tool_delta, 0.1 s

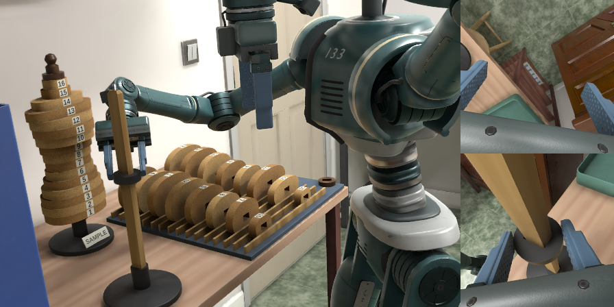R -237 372 1087, 12 59 -80, -99 0 -15, 54. L 21 186 766, 0 100 0, 13 0 -99, 110. Base. Camera 654, -2 31 95, 100 8 0

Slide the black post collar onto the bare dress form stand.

R456497529501499500490 L501499500 B500500500
